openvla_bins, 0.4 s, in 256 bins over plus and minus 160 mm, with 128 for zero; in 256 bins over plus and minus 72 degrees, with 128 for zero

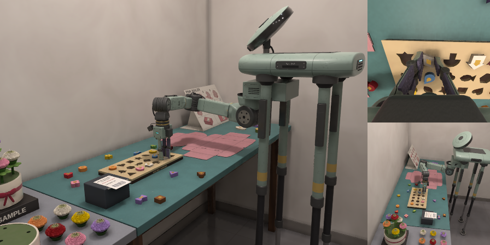R -96 157 1578, 2 98 22, -55 20 -82, 27. Base. Camera 1331, -2 -98 -22

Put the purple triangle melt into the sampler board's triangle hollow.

128 125 127 128 128 128 83 128 128 128
